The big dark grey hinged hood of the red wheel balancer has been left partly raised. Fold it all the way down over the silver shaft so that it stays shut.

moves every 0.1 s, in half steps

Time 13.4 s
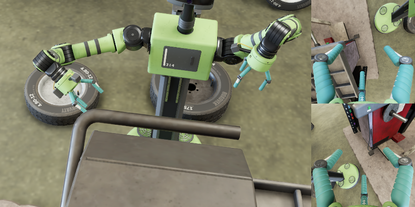C552 R461832509575552460473469409102e425848584 L595794511476597492486505599102e638778565

hold
R500496500 L500496500
R500488500e500488500 L500488500e500488500
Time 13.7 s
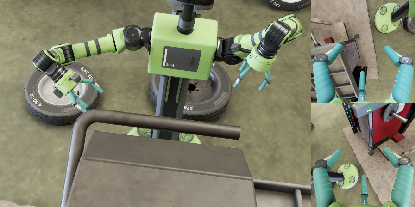C552 R461832509575552460473469409102e425848584 L595794511476597492486505599102e638778565

R500474500e500474500 L500474500e500474500
R500460500e500458500 L500460500e500458500
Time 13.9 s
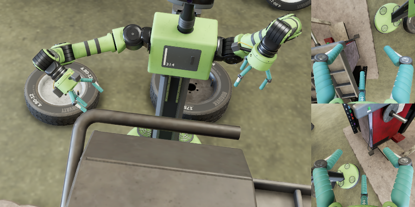C552 R461830509575552460473469409102e425846584 L595792511476597492486505599102e638776565

R500446500e500450496 L500446500e496450500
R500438500e502446494 L500438500e492446497
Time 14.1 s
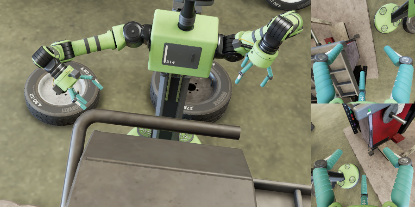C552 R461826509575552460473469409102e425842584 L595787511476597492486504599102e637772565

R500440500e500446494 L500442500e496448498
R500446500e500448498 L500448500e500450498
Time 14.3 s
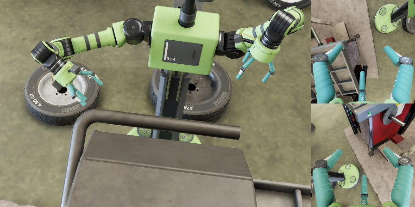C552 R461820509575552460473469409102e425837583 L595782511476597492486505599102e637767565

R500450500e500450502 L500452500e502450500
R500450500e500450502 L500450500e500448500
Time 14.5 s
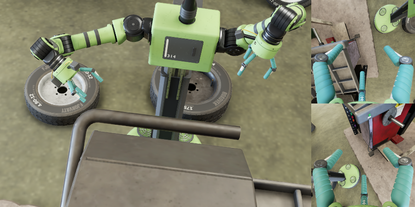C552 R461816509575552460473469409102e425833583 L595777511477597492486505599102e637763565

R500450500e500450502 L500448500e500448500
R500450500e500450502 L500448500e500448500
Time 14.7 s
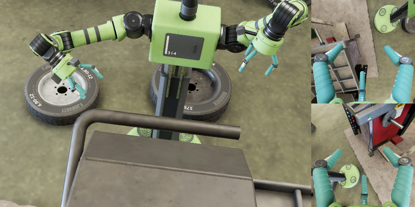C552 R461811509575552460473469409102e425828583 L595773511476597492486504599102e637758565

R500450500e500450502 L500450500e502448500
R500448500e500448500 L500448500e500448500
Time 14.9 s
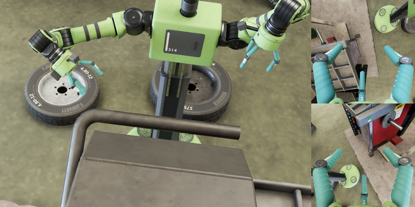C552 R461807509575552460473469409102e425824583 L595768511477597492486505599102e637753565

R500448500e500448500 L500448500e500448500
R500450500e500448500 L500450500e500450500
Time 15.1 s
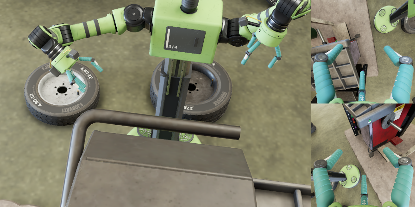C552 R461802509575552460473469409102e425819583 L595763511476597492486505599102e637749565

R500450500e500450500 L500450500e500450500
R500450500e500450502 L500452500e502450500
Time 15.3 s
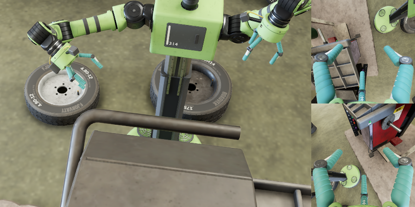C552 R461797509575552460473469409102e425815583 L595759511477597492486505599102e637744565

R500456500e500452506 L500458500e506450502
R500470500e497460508 L500470500e510460503
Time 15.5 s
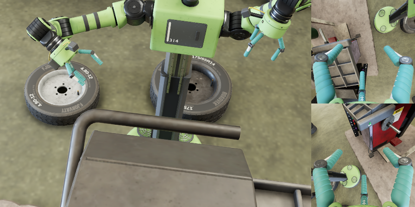C552 R461793509575552460473469409102e425810583 L595755511477597492486505599102e637740565

hold
hold
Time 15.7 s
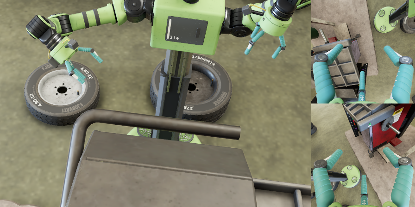C552 R461791509575552460473469409102e425807584 L595753511477597492486505599102e638737565

hold
hold
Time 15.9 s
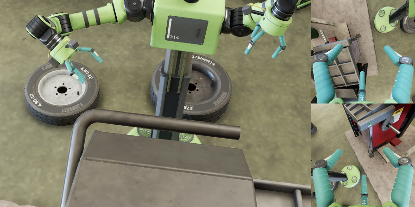C552 R461791509575552460473469409102e425807584 L596753511476597492486505599102e638737565

hold
R500498500
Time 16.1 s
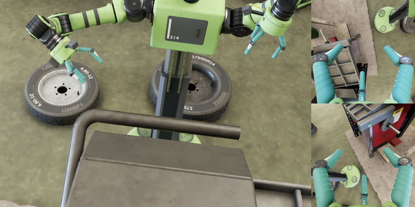C552 R461791509575552460473469409102e425807584 L595753511476597492486505599102e638737565

R502496500
R509490493500506500500
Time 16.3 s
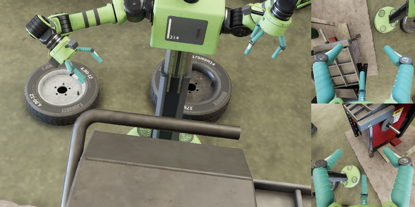C552 R461791509575552460473469409102e425807584 L595753511476597492486505599102e638737565

R515482479500512502500
R533464458498524502500
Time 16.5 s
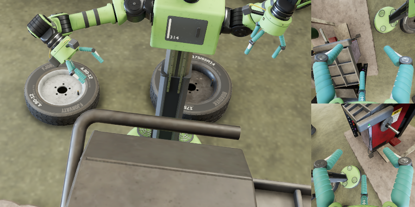C552 R462790508574553458470469410102e425807583 L595753511476597492486505599102e638737565

R546446439496534504500
R557434428496542504500
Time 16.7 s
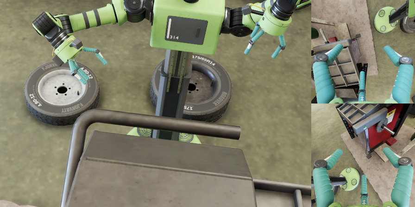C552 R465786503569553451462468413102e426806580 L595753511477597492486505599102e638737565

R559428424496544504500
R559428424496546504500
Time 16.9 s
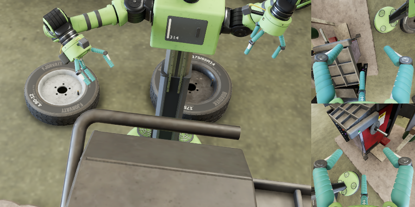C552 R470780496561553442452467419102e428803574 L595753511477597492486505599102e638737565

R559428426494546504500
R557428426494546506500
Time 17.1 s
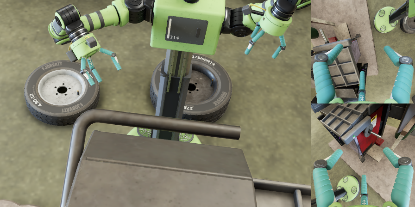C552 R476774489552553433441465427102e431799567 L595753511477597492486505599102e638737565

R557428426494546506500
R557428426496546504500
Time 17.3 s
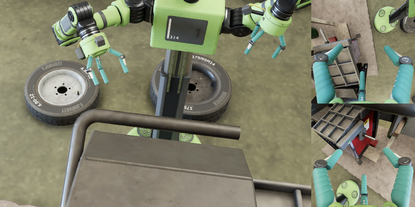C552 R480767483541553426433463436102e436793560 L595753511477597492486505599102e638737565

R557430426496546504500
R557428426496546504500
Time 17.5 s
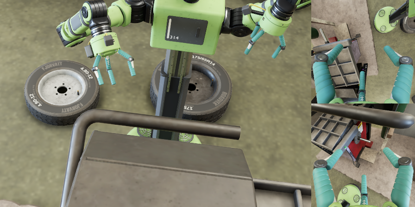C552 R486761476530553421425462446102e442787554 L595753511477597492486505599102e638737565

R557430426496546506500
R557428426494546506500
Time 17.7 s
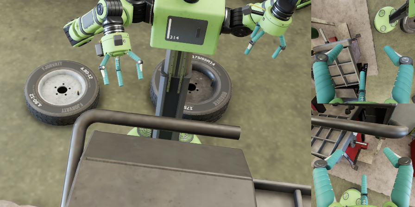C552 R491755469519552417419460457102e450780548 L595753511477597492486505599102e638737565

R555432429496546506500
R548440439496540504500
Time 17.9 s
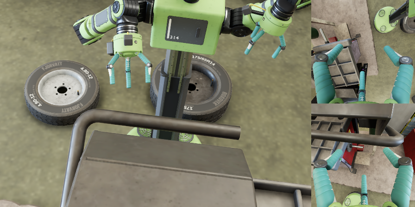C552 R495749463506551414415458469102e460772544 L595753511477597492486505599102e638737565

R537452450496532504500
R522470467496522502500
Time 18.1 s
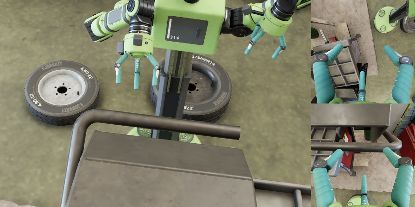C552 R500744458496551414412457479102e469766542 L596753511477597492486505599102e638737565

R509484483498514502500
R501494492
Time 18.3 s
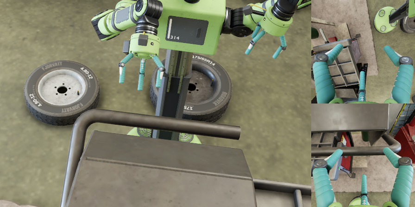C552 R501742456492550414411457483102e473764542 L596753511476597492486505599102e638737565

hold
hold
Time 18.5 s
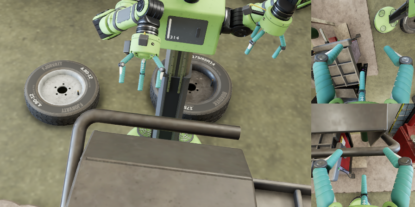C552 R501742456491550414411456484102e474763541 L595753511477597492486505599102e638737565

hold
hold
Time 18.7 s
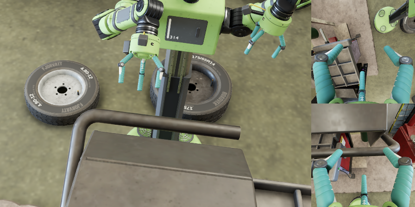C552 R501742456491550414411456484102e474763541 L595753511477597492486505599102e638737565

R502500500
hold
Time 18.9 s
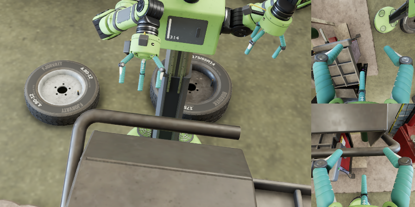C552 R501742456491550414411456484102e474763541 L596753511476597492486505599102e638737565

R499506492
R496518474
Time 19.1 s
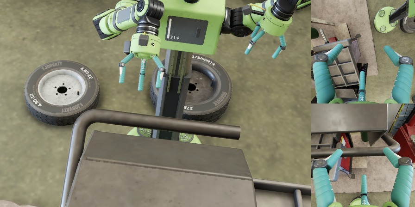C552 R501742455491550414411456484102e474764541 L595753511476597492486505599102e638737565

R495534450
R493548425500498500500
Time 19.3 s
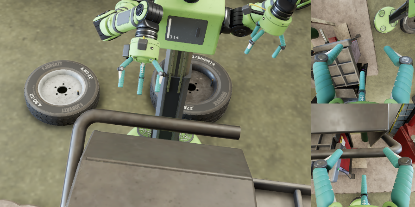C552 R500744452491550414411457484102e475765540 L595753511476597492486505599102e638737565

R492556413
R492560413
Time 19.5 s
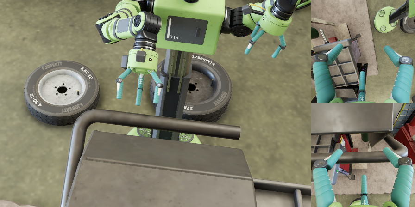C552 R500749444491550414411457484102e478766539 L595753511476597492486505599102e638737565

R493552429
R495540450
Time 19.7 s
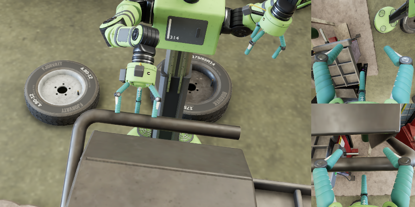C552 R499754437491551414411457483102e481768537 L595753510477597492486505599102e638737565

R498524472498500500460
R499512488498500500460
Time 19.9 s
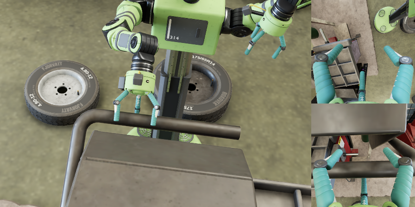C552 R499757434491550414411457483102e483769536 L595753510477597492486505599102e638737565

R500506496500500500460
R500504498500500500460
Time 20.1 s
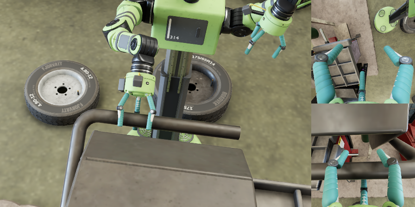C552 R499758434491550414411457484065e483769536 L595753511476597492486505599102e638737565

R500508500500500500482
R500516502500500500500 L500500498
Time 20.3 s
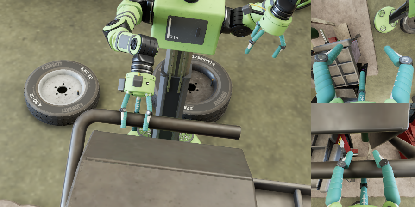C552 R499758434491550414411457484056e483769536 L595753511476597492486505599102e638737565

R501538510502500500500
R501568520504500498500
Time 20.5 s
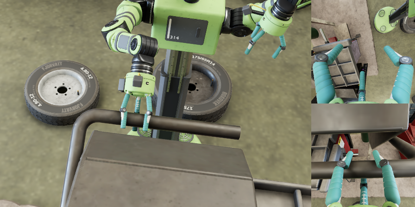C552 R499759434491550414411457484056e481771536 L595753510476597492486504599102e638737565

R502600530508500499500
R504624538512500499500
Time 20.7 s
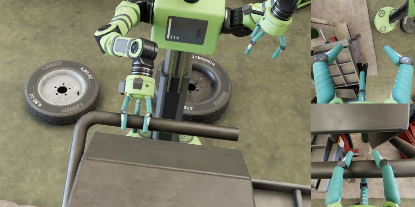C552 R499765436492548413411456484056e474777536 L595753511476597492486504599102e638737565

R503640540516500499500e442586502
R503648540520500499500
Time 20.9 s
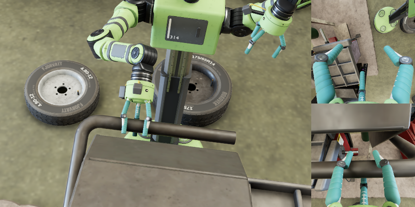C552 R499775440492549413411457484056e468784536 L595753511476597492486505599102e638737565

R502648536520500497500
R502650534520500497500
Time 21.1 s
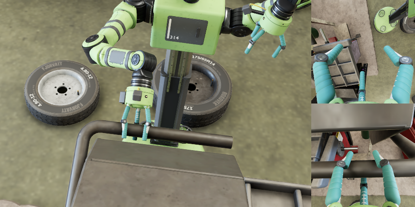C552 R500786443492552415411458483057e464791537 L595753511476597492486505599102e638737565

R502652530520500499500
R502654528520500499500
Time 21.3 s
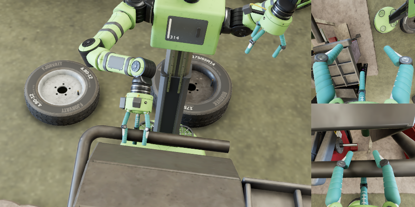C552 R500797446492554416411458482057e460797539 L596753511476597492486505599102e638737565

R500654526520500499500
R500654524520500499500
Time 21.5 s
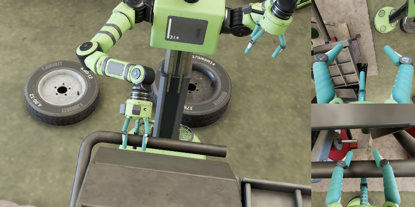C552 R500808448493556417411459480056e458803540 L595753511476597492486505599102e638737565

R501656522520500499500
R501656520520500499500
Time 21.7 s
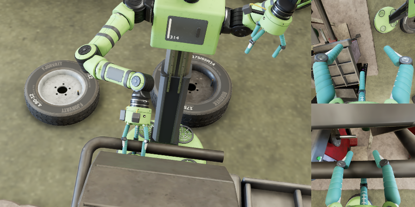C552 R500820450493558419411460479056e456809542 L596753511476597492486505599102e638737565

R501652518520500499500
R499640514518500499500
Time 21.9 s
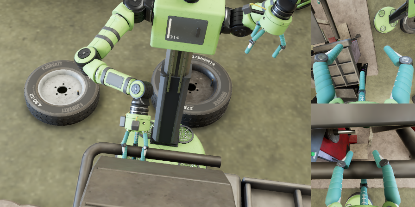C552 R501831452493560421411461478056e456814543 L595753511476597492486505599102e638737565

R499620512516500499500
R499598510516500499500
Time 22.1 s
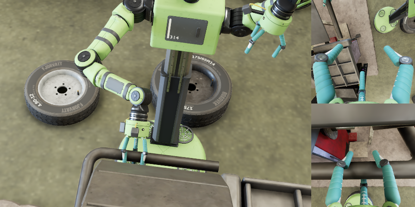C552 R501841452493562422411461477056e455818545 L595753511476597492486505599102e638737565

R499574508
R500554506
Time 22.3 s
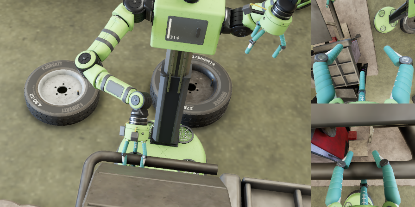C552 R501846453493563423411462476056e455820545 L596753511476597492486505599102e638737565

hold
hold
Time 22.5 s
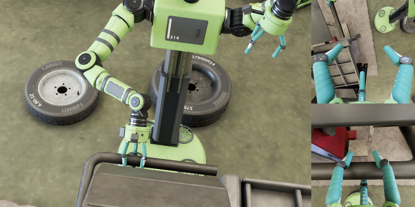C552 R501847453493563423411462476056e456821545 L596753511476597492486505599102e638737565

hold
hold
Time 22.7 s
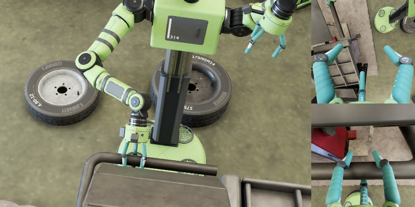C552 R501847453493564423411462476056e456821545 L596753511476597492486505599102e638737565

R498526504510502501540
R500522506510502501540
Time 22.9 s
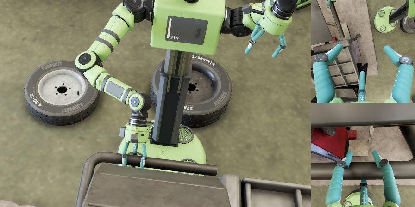C552 R501848453493564423411462476058e456821545 L596753511476597492486505599102e638737565

R499512510508500501540
R503488518504500500529
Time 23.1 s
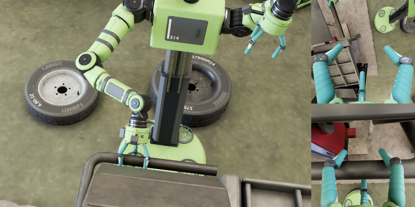C552 R501850453493567426411463475097e456821545 L595753511476597492486505599102e638737565

R502454536
R506434559
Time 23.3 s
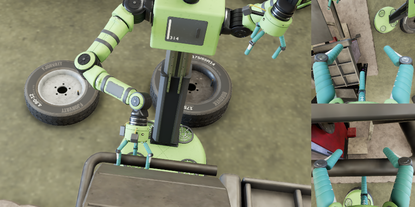C552 R501847456493566426411463475102e455820546 L595753510476597492486504599102e638737565

R507422577
R507418583
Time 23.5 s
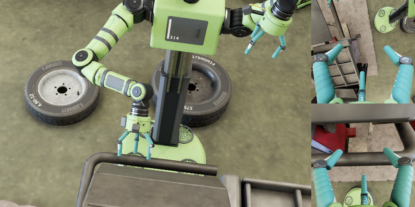C552 R502840462493566425411463475102e452818547 L595753511476597492486504599102e638737565

R505426576502500500500
R504438564
